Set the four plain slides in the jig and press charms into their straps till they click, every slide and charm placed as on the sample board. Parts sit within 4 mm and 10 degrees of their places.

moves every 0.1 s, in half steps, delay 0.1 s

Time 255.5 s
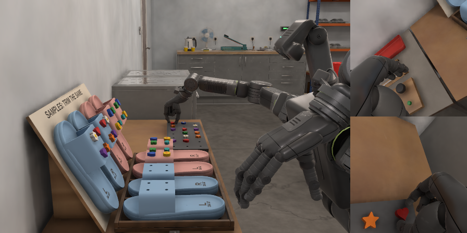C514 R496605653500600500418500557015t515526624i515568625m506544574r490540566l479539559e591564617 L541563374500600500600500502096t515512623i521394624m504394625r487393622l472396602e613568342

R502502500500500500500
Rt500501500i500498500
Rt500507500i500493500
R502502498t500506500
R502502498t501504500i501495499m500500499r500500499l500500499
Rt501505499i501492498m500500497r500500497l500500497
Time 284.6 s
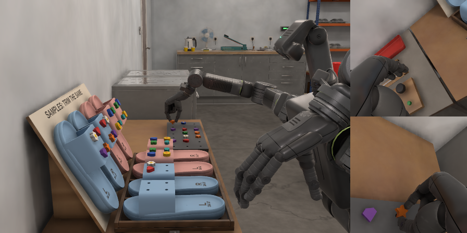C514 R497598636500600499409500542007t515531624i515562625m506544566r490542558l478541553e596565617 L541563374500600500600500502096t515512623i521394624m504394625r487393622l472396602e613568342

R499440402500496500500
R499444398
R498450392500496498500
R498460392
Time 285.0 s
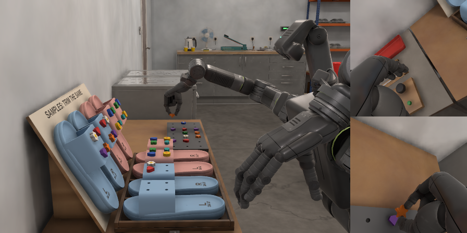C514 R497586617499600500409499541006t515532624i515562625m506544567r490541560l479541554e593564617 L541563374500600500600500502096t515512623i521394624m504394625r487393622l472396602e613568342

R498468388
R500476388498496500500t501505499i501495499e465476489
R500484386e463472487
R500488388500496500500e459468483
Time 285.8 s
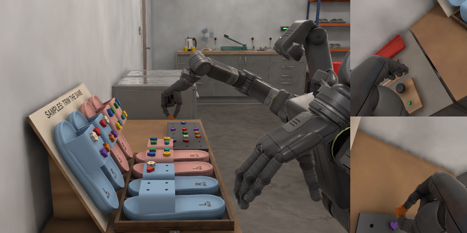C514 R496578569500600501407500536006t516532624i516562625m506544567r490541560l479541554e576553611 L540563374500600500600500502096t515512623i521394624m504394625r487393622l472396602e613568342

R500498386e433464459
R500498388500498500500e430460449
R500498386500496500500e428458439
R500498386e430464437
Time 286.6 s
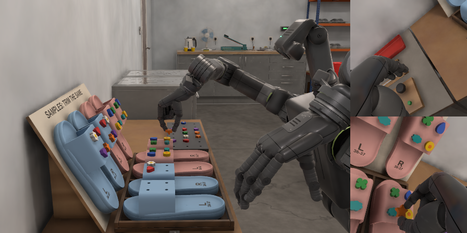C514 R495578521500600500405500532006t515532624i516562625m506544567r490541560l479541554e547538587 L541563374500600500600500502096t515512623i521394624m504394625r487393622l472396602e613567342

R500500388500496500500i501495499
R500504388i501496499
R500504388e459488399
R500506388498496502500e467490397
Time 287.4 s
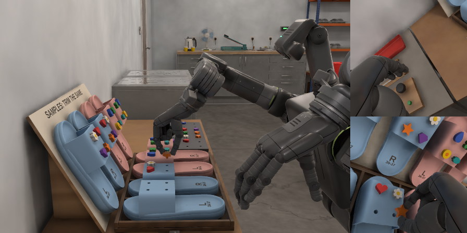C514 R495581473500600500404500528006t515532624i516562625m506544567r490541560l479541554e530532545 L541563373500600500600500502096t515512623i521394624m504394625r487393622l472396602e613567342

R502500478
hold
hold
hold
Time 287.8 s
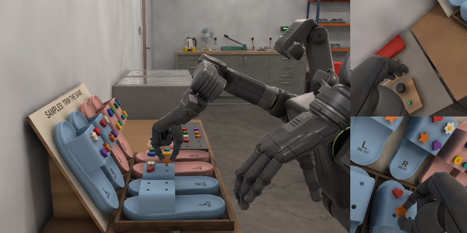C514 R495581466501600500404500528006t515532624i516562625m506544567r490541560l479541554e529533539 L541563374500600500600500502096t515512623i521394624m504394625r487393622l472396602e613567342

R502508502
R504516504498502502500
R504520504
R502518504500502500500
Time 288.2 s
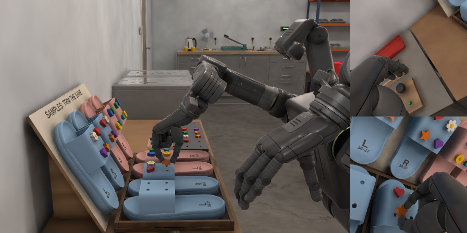C514 R495583467500600500404500528006t515532624i516562625m506544567r490541560l479541554e528534539 L541563373500600500600500502096t515512623i521394624m504394625r487393622l472396602e613567342

R502516502
R502514502
hold
hold
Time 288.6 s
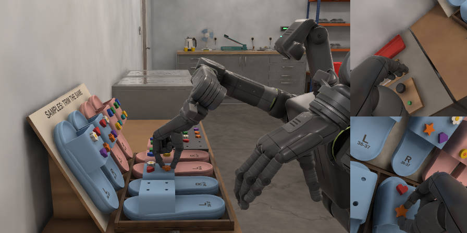C514 R495587467500600500404500529006t515532624i516562625m506544567r490541560l479541554e528536539 L541563373500600500600500502096t515512623i521394624m504394625r487393622l472396602e613567342

R502498502
hold
Rt500503499i500497499m500500501l500500501
Rt500501500i500499500l500500501
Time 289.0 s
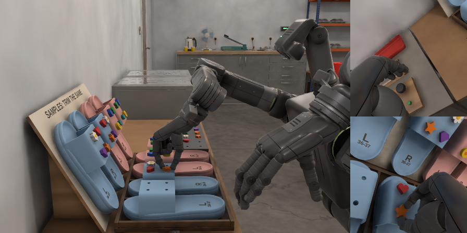C514 R495588467500600500404500529006t515532624i516562625m506544567r490541560l479541554e528536539 L541563373500600500600500502096t515512623i521394624m504394625r487393622l472396602e613567342

Rt500499500i500501500m500500499l500500499
Rt500499500i500501500m500500499l500500499
Rt500498500i500502500
Rt500497500i500503500
Rt500495500i500505500m500500501r500500501l500500501
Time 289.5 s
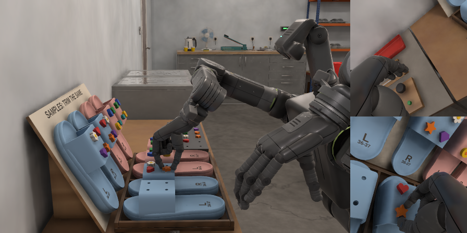C514 R495588467500600500404500529009t515530625i516564626m507544567r490541560l478541554e528536539 L541563374500600500600500502096t515512623i521394624m504394625r487393622l472396602e613567342

Rm500499503r500500502l501499502
Rm500498504r500498503l500499504
Ri499500500m500499504r500498503l500499504
Rr500499503
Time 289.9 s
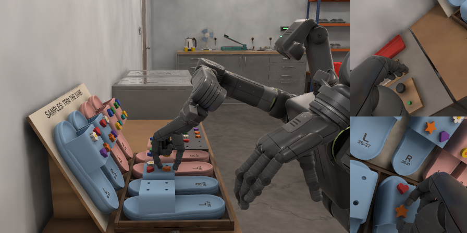C514 R495588467500600500404500529015t515526624i516569626m507542570r490540562l479540557e528536539 L541563374500600500600500502096t515512623i521394624m504394625r487393622l472396602e613567342

Rm500500502
Rm500500502l501500501
R502496502m500501502r500501501
R502494502r500501501
R502490502
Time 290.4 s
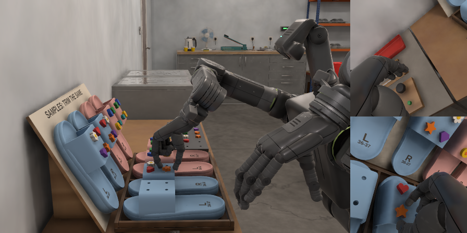C514 R495588467500600500404500529015t515526624i515568626m507543573r490540565l479539559e528536539 L541563374500600500600500502096t515512623i521394624m504394625r487393622l472396602e613567342

R502488502m500501501
R506482500
R510480497
R521486489e505488484
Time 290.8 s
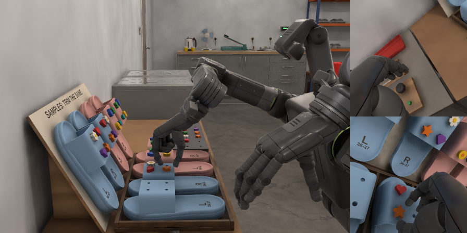C514 R496585467500600500404500529015t515526624i515568626m507544574r490540566l479539559e528535539 L541563374500600500600500502096t515512623i521394624m504394625r487393622l472396602e613567342

R527496486e505486480
R523504490e501496482
R512510495
R506524500
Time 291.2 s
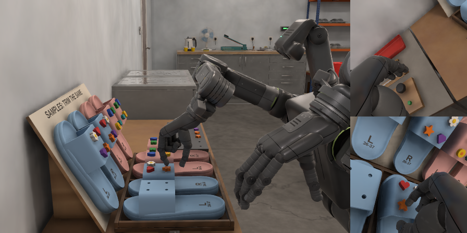C514 R500585464500600500404500529015t515526624i515568626m507544574r490540566l479539559e529533537 L541563373500600500600500502096t515512623i521394624m504394625r487393622l472396602e613567342

R502528502
R502530502i500501500
hold
hold
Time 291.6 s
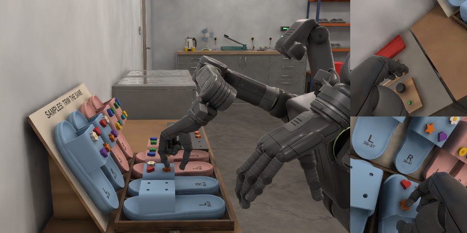C514 R499586464497600499404498529014t515526624i515566624m507544574r490540566l479539559e528534537 L541563374500600500600500502096t515512623i521394624m504394625r487393622l472396602e613567342

Ri500503502
R506522500
R506508500i500504502
R504490504i500504502
R501464518i500503501
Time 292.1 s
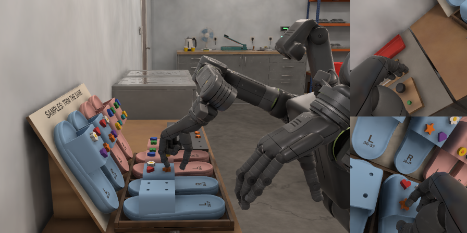C514 R500586464498600500404498529015t515526624i515568625m507544574r490540566l479539559e528534536 L541563374500600500600500502096t515512623i521394624m504394625r487393622l472396602e613567342

R501442538500502498500
R503450572500504500500i500499499e518474559
R503476600500506500500i500498499e518488586
R500492616500508498500e519504602
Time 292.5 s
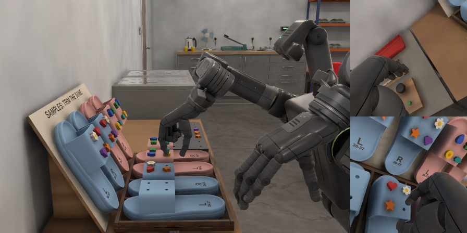C514 R500578471499600500405499530016t515526624i515570626m507544574r490540566l479539559e530530544 L541563373500600500600500502096t515512623i521394624m504394625r487393622l472396602e612567342

R500496616500508498500e523510598
R500500614500506498500e531512599
R500498614500506500500
R500498614500506500500
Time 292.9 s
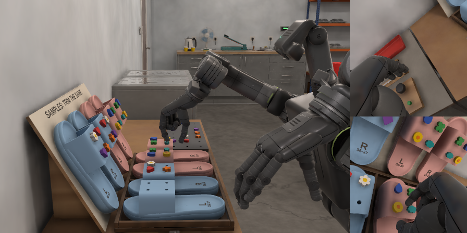C514 R499577496500600500406500535016t515526624i515569625m507544574r490540566l479539559e536532566 L541563374500600500600500502096t515512623i521394624m504394625r487393622l472396602e613568342

R500498616500506500500
R500500614500506500500
R500500614502506500500e558524578
R500500614502506500500e565524575
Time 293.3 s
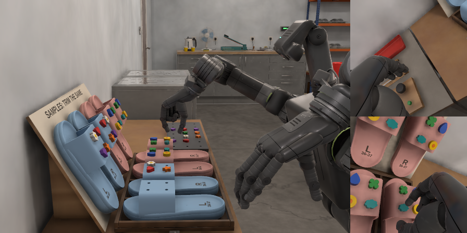C514 R498577520500600499408500539016t515526624i515569625m507544574r490540566l479539559e546538586 L541563374500600500600500502096t515512623i521394624m504394625r487393622l472396602e613568342

R500498614500506500500e565530567
R502498614500506500500e566538563
R500498614500506500500e568534555
R500498614500506500500
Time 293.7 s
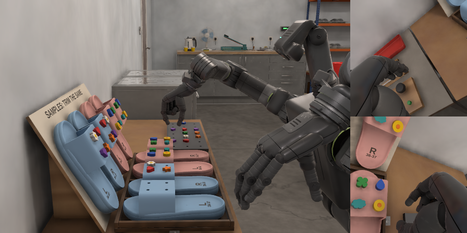C514 R498577543500600499410500543016t515526624i515569625m507544574r490540566l479539559e560544601 L541563374500600500600500502096t515512623i521394624m504394625r487393622l472396602e613568342

R500500614500508500500
R500500614502508500500
R500504614502506500500
R500510612500506500500
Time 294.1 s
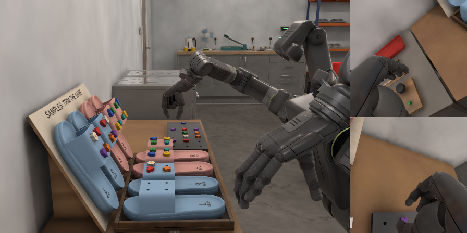C514 R497577568500600499412500548016t515526624i515568625m507544574r490540566l479539559e573552610 L541563374500600500600500502096t515512623i521394624m504394625r487393622l472396602e612568342

R500516612500508500500
R500522610e549526516
R500530608502506500500e547522513
R502540606502506502500
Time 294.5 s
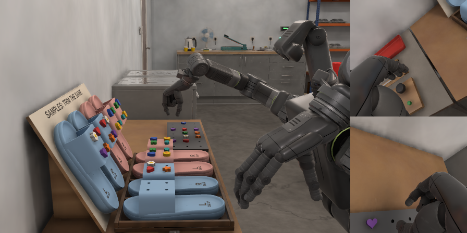C514 R497581591501600499414501551016t515526624i515568625m507544574r490540566l479539559e584558615 L541563374500600500600500502096t515512623i521394624m504394625r487393622l472396602e612568342

R501548600502506502500
R499554596500506500500
R499556590500506500500
R501558570502506502500
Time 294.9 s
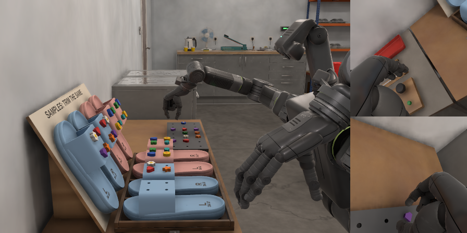C514 R496591613501600499416501555016t515526624i515568625m507544574r490540566l479539559e592563617 L541563374500600500600500502096t515512623i521394624m504394625r487393622l472396602e613567342

R503556546502504502500
R503548520
R502538504
R500520498
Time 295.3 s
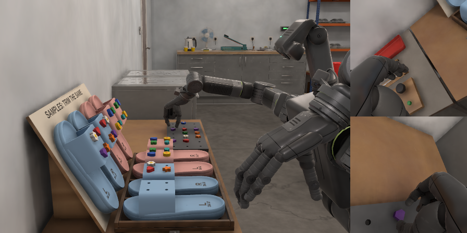C514 R496603624500600500418500557016t515526624i515568625m507544574r490540566l479539559e595565617 L541563374500600500600500502096t515512623i521394624m504394625r487393622l472396602e613567342

hold
hold
Rt500506500i500495500
Rt500511500i501490500
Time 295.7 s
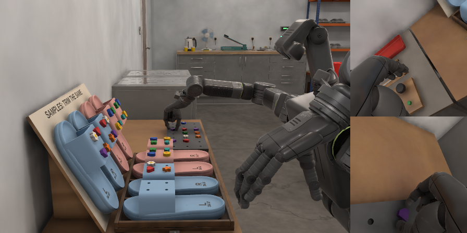C514 R496605624500600500418500557015t515526624i515568625m507544574r490540566l479539559e595566617 L541563374500600500600500502096t515512623i521394624m504394625r487393622l472396602e613567342

Rt500504499i500497499
Rt501508498i501492498m500500497r500500498l500500498
R502502500t501507498r500500497
Rm500500497l500500497
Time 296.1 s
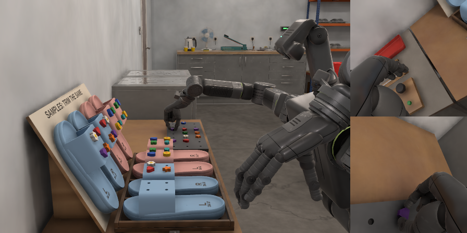C514 R496605624500600500418500557007t515531624i516562625m507544573r490540565l479539558e595566617 L541563374500600500600500502096t515512623i521394624m504394625r487393622l472396602e613567342

Rm500500497r500500497
Rm500500497r500500497l500500498
Rm500500497l500501498
R502494500m500500497r499500497l500501498
R502484500
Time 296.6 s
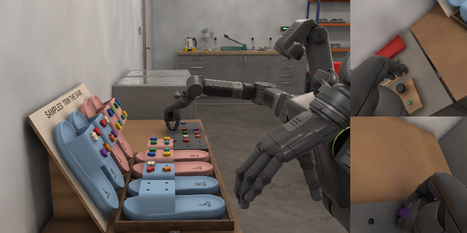C514 R496605624500600500418500557006t515532624i516562625m507544569r491540561l479540555e595566617 L541563374500600500600500502096t515512623i521394624m504394625r487393622l472396602e613567342

R500468496m500500497r500501498l500501498
R501452488
R503444464
R503446432500502500500r499501499
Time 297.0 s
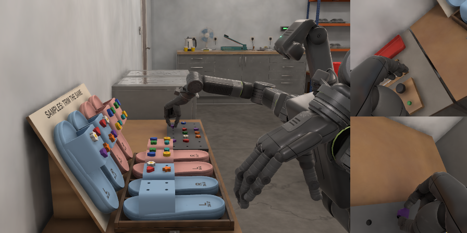C514 R496600623500600500418500557006t515532624i516562625m507544566r490541558l478541553e595565617 L541563374500600500600500502096t515512623i521394624m504394625r487393622l472396602e613567342

R505450410
R505452402500504500500
R505454400e463474491 Le500502500
R503454398e455470489
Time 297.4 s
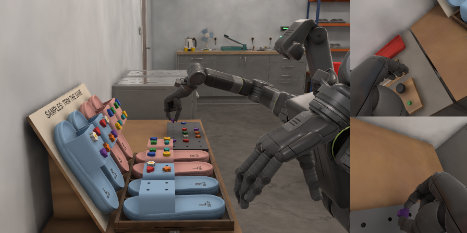C514 R497589606499600500419499558006t515532624i516562625m507544565r490542558l478541553e590563616 L541563374500600500600500502096t515512623i521394624m504394625r487393622l472396602e613567342

R505454400500502498500e451466484
R505460400498504498500e449464480
R503462398498504500500e447460478
R504468396
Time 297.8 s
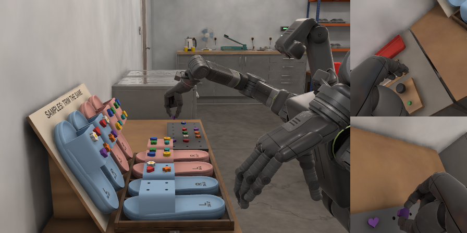C514 R498580585500600500420500560006t515532624i516562625m507544565r490542558l478541553e581556614 L541563374500600500600500502096t515512623i521394624m504394625r487393622l472396602e613567342

R504472394500502500500
R506476394500504500500
R506484394
R504490394500502498500e434456447
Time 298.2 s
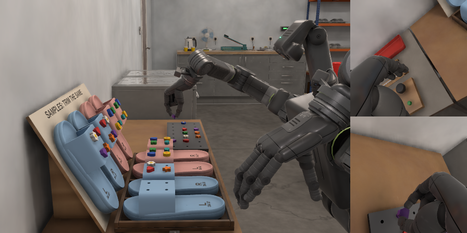C514 R499575563499600500422499562006t515532624i516562625m507544565r490542558l478541553e567548607 L541563374500600500600500502096t515512623i521394624m504394625r487393622l472396602e612568342

R502496392e442438438
R500498392498502500500e453426430
R500502392498504500500e450434420
R498504394e454438414
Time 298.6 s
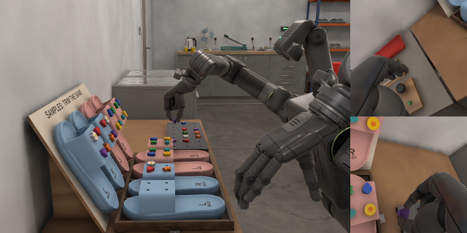C514 R499574540500600500423500563006t515532624i516562625m507544565r490542558l478541553e555535594 L541563374500600500600500502096t515512623i521394624m504394625r487393622l472396602e612568342

R496508393500502500500e452452410
R493506397e453468408
R494510395498502500500e451482406
R492510395498504500500e461478401
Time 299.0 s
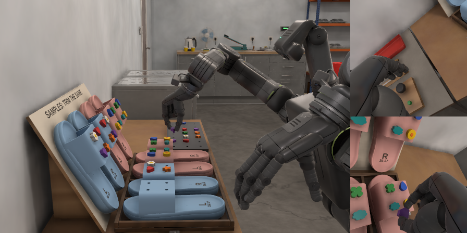C514 R498576517500600501424500565006t515532624i516562625m507544565r490542558l478541553e545525575 L541563373500600500600500502096t515512623i521394624m504394625r487393622l472396602e612568342

R490510395e472472392
R490512395500502502500e474484392
R489512399498502502500e474500396
R491514405498502500500e477510402
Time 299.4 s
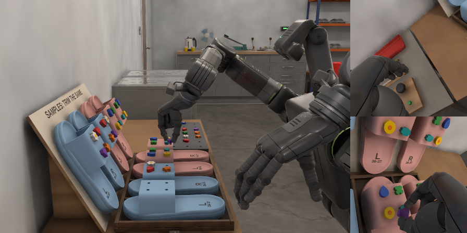C514 R496578494500600501426500567006t515532624i516562625m507544565r490542558l478541553e538520553 L541563373500600500600500502096t515512623i521394624m504394625r487393622l472396602e612568342

R492510421
R494506443500502502500
R498500470
R501498490
